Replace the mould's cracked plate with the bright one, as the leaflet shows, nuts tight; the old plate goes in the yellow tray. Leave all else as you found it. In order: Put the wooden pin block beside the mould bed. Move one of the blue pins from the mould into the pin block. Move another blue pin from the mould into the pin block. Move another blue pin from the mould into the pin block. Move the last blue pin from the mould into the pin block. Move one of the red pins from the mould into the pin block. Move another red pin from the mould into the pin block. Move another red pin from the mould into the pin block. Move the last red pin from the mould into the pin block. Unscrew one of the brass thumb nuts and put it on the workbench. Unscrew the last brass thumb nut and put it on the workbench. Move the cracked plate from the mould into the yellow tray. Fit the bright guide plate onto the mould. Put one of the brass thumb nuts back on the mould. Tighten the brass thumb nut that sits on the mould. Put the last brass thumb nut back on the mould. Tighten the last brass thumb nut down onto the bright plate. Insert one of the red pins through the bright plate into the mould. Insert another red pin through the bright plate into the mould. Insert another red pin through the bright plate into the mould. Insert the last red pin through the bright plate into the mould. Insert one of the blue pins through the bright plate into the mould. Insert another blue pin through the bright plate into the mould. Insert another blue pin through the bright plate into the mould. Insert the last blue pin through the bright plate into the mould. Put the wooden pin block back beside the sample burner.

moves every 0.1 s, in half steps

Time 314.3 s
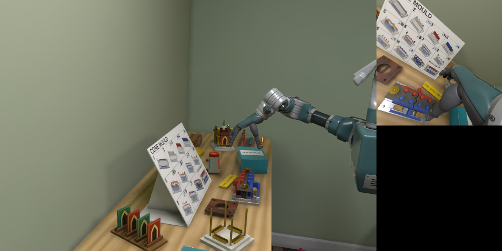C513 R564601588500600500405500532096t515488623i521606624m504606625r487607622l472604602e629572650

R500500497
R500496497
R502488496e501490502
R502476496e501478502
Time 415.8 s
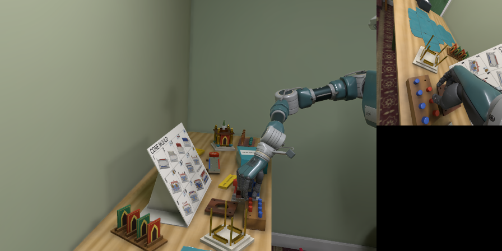C513 R561629529499600500417499444011t515528624i515565626m506543571r490540566l479539559e612560617

R500476583499496498500m500500502
R501494600500496497500m500500502
R501498603502496499500m500500502
R501498600500496500500m500500502
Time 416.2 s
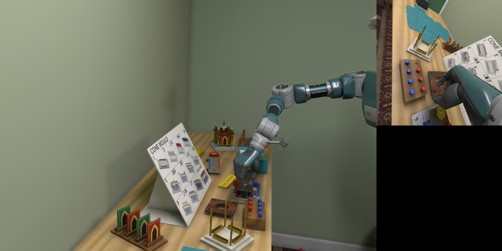C513 R561627550500600500419500442011t515528624i515565626m506543573r490540566l479539560e613557635

R501500597500496500500
R501500590500496500500
R501500580502496499500
R501500560
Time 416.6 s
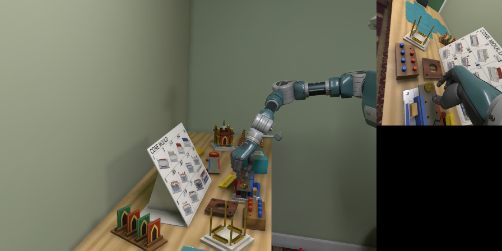C513 R561627568500600500420500440011t515528624i515565626m506543574r490540566l479539560e618554652

R500500540500498500500
R502498519
hold
hold
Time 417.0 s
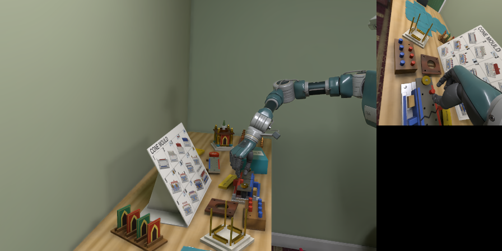C513 R560627572500600500421500439011t515528624i515565626m506543574r490540566l479539560e620554656

hold
R503510498
R506522498
R506528498
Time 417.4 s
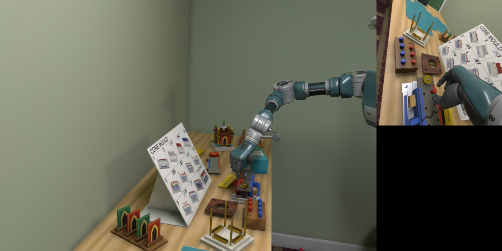C513 R561630572500600500421500439011t515528624i515565626m506543574r490540566l479539560e620555656

R503526498t500503500i500495499
R502518499t500505500i501493499
R502512499
Rt500504500
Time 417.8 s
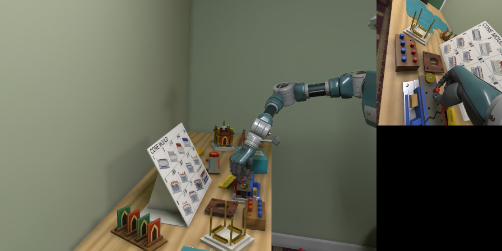C513 R561633572500600500421500439004t515532624i516559625m506543574r490540566l479539560e620557655

Rt500502499
Rt501506498i501494498m500500497r500500497l500500498
hold
R503496498i501493498m500500497r500500497l501500497
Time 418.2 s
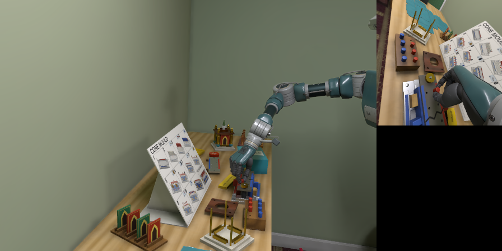C513 R561634572500600500421500439002t515534624i516559625m507543571r490540563l479539558e620557655

R503482498m500500497r500500497
R503464498m500500497l501500497
R502438496m500500497r500500497
R501422484
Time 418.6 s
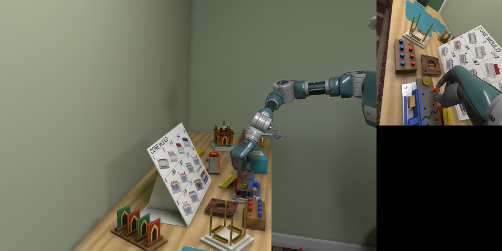C513 R561624571500600500421499439003t515533624i516558625m507544568r491540560l479539555e620554656

R501438449500502500500t500506498i500495498m500500497r499501498l500501498
R503468412
R502490390502504499500
R499496387t501506499m500501498r500501499l500501499
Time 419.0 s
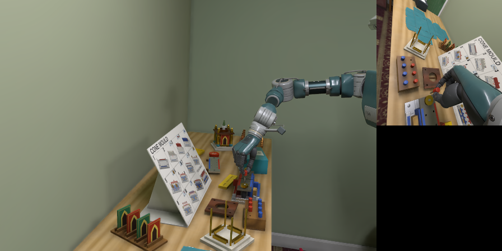C513 R561618554500600500419501441003t515533624i516558625m507544565r490541559l479540553e615551645

R500500389500504500500
R501500393
R503498392500504503500
R501498393500504503500
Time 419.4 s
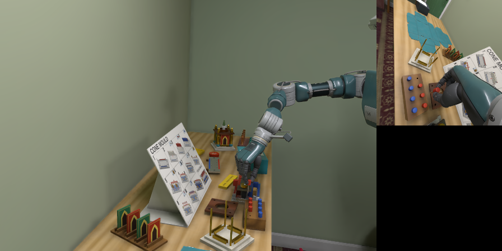C513 R561618531500600500418500443003t515533624i516558625m507545564r490542558l479541552e611552625

R502502400500504500500
R501508419e509522413
R503524448e513538442
R503536478500502503500e513542470
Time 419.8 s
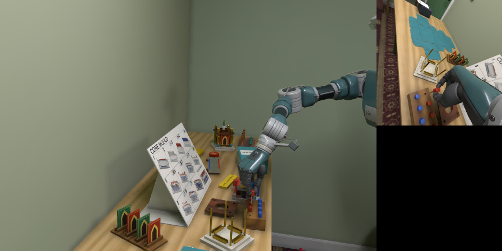C513 R561622517501600500417501444003t515533624i516558625m507545564r490542558l479541552e612557607

R502536496e510536487
R501526502e508528494
R503516500e506522495
R503510498e506520495
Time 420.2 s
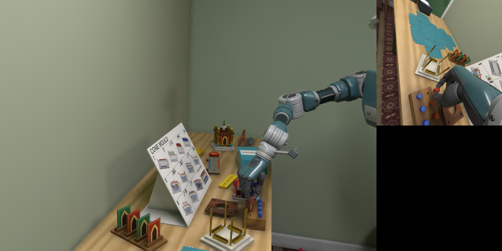C513 R560627517500600500417500444003t515533624i516558625m507545564r490542558l479541552e614563606

R502504499
hold
hold
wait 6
R506506501
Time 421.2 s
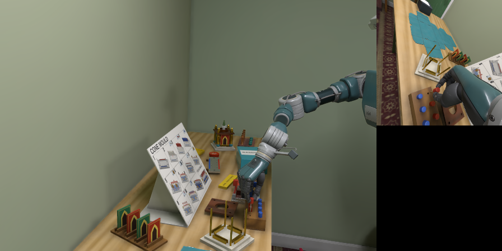C513 R560627517500600500417500444003t515533624i516558625m507545564r490542558l479541552e614564606

R509514498
R506516498
R502510499
hold
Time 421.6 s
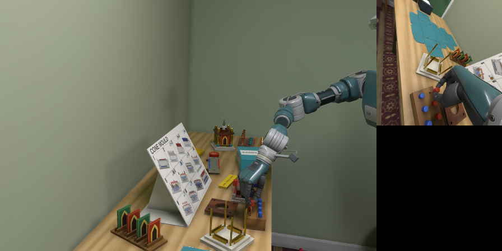C513 R561630517500600500417500444003t515533624i516558625m507545564r490542558l479541552e615565605

hold
R503500500
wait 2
R500504500
R498508501
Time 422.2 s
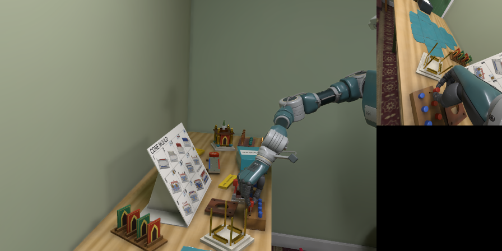C513 R560631517500600500417500445003t515533624i516558625m507545564r490542558l479541552e615566605

R500510500
R502510499
R502510499
R503510500
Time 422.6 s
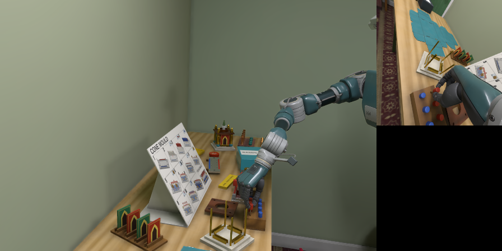C513 R560633517500600500417500445003t515533624i516558625m507545564r490542558l479541552e616567605

R503510500
R503512500
R503512500
R503512500
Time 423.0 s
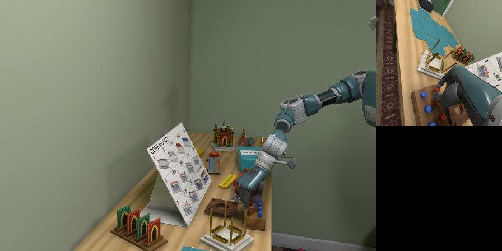C513 R560636517500600500417500444003t515533624i516558625m507545564r490542558l479541552e616568604

R502510499
R502510499
R502510499
R503510500t500503499i500497499
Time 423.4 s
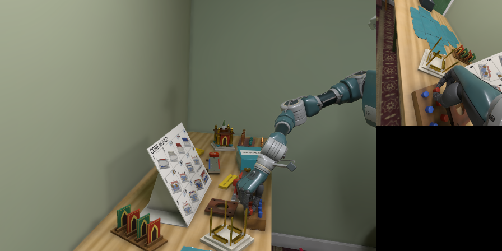C513 R560638517500600500417500444003t515533624i516558625m507545564r490542558l479541552e617569603

R503506500t500501500i500499500
R503504500t500499500i500501500
Rt500498500i500502500
Rt500498500i500502500
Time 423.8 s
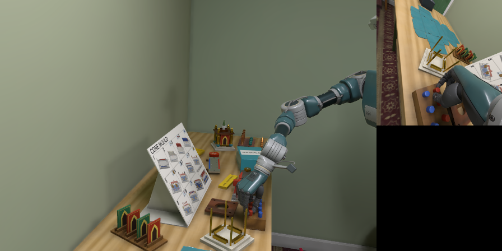C513 R560639517500600500417500445006t515531624i516560625m507545564r490542558l479541552e617570603

Rt500497500i499503500
Ri499503500m500499503r500500502l500499502
R503492500i499503500m500498504r500499504l500500503
R503476500m500498505l500499503
R501466504500504500500i500502500m500498504r500500504
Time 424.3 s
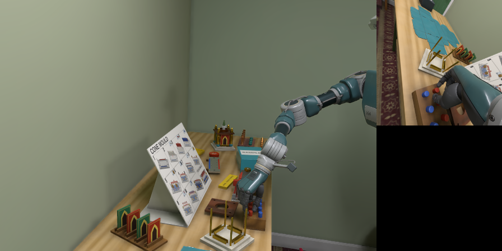C513 R560637517500600500417500445009t515529624i515564625m507543568r490541561l478540555e616569604

R503468513500514500500t500499500m500499503l500500502
R503478523500524500500m500500502r500500502l500500502
R503488528500530500500m500500502r500500502
R504496525500528500500m499501502l500500502
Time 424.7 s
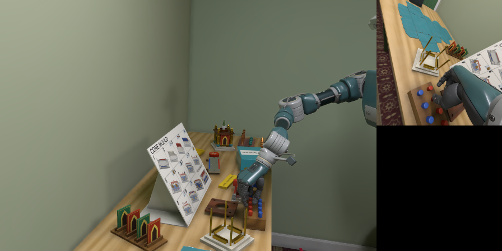C513 R560632521500600500410500457010t515528624i515565625m507542571r490541564l478540558e615566607

R503500518500520500500
R503500510500512500500m500501501r500499501l501500501
Rm500501501
Rm500501501l501499501
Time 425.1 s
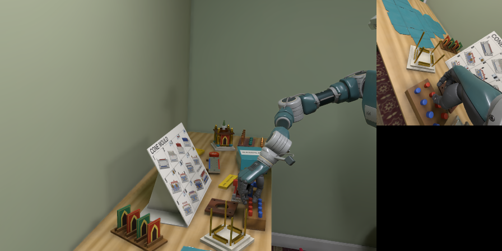C513 R560632523500600500406500467011t515528624i515566625m506543573r490540566l479540559e615567608

Rm500501501
hold
Rt500499500i500501501m500500501
Rt500492502i500510503m499501510
Rt500478502i502524502m498509530
Rt500467500i506532499m498536546
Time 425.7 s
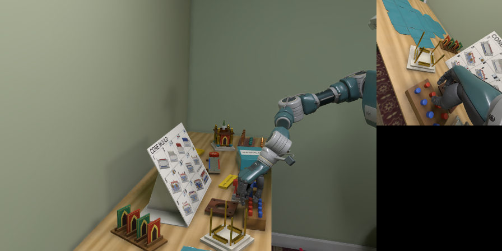C513 R560632523500600500406500467027t514519626i516578628m506544587r490540566l479539560e615567608

Rt501469497i506527497m500558538
Ri506516496m502547518
Rm502529503
Rt500497499
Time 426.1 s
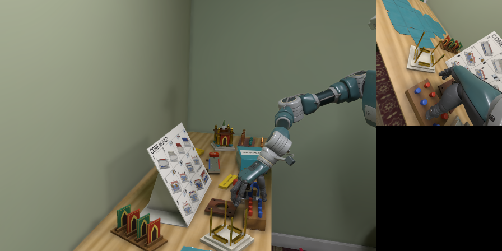C513 R560632523500600500406500467096t515489623i523602625m506601625r490540566l479539560e615567608

hold
Rm500502500
hold
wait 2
R501482502t500506502i501501500m500498500
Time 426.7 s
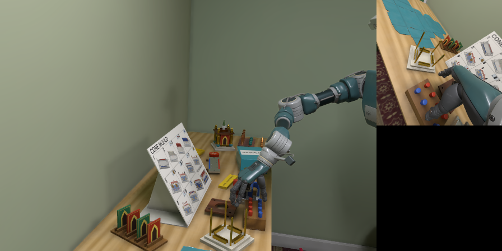C513 R560632523500600500406500467096t515489623i523602626m506606626r490540566l479539560e615566609

R502464503500504500500t500512502i501495500m500493500
R501460512500516500500t500515501i500491500m500488500
R504472522500528500500i500490500m500489500
R503484528500536500500t500508499i500491499m500489500
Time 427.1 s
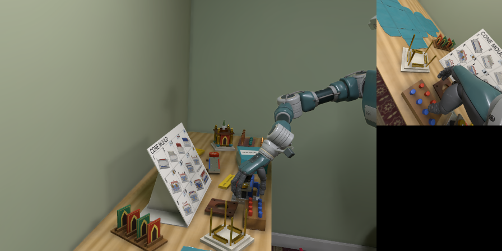C513 R561625527500600499402500480074t515504625i524591626m506594626r490540566l479539560e614564610

R503494530500538500500t500510500i500490500m500488500e502508499
R505502529502540499500t500514500i500490500m500488500e505512494
R505502529503540500500t500512500i500488500m500488500e505510494
R503502528501540502500t500499500i500500499m500499500
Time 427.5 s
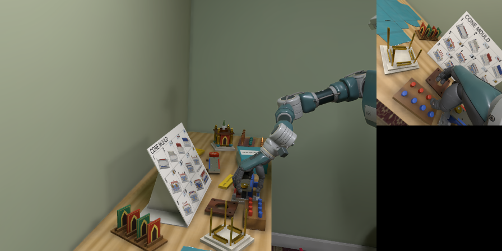C513 R561625533500600500400500508046t515518625i524578626m506579626r490540566l479539560e614565610

R503502530500540500500t500504499i500498499m500497499r500500498l500500499
R503502530500540500500t499500500i500497500m500497500r500501500l500500499
R503502530502538499500t500504500m500495500l500500501
R503502528502538499500t500503500i500495500m500495500r500500501l500500501
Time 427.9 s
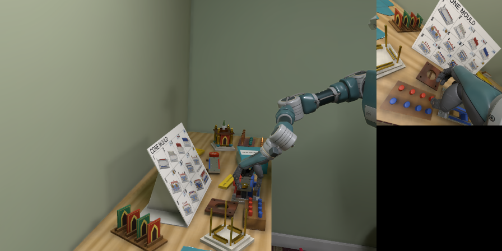C513 R561626539500600500407500536042t515518624i524575625m506576625r490541566l479539560e615566609

R503500528500540500500t500504500i500499500m500498500l500500499
R505500529501540502500t500501500i500499500m500498500l500500499e497488487
R503502530501540502500t500502500i500498500m500498500
R503500530500540500500t500499500i500499500m500499500l500500501
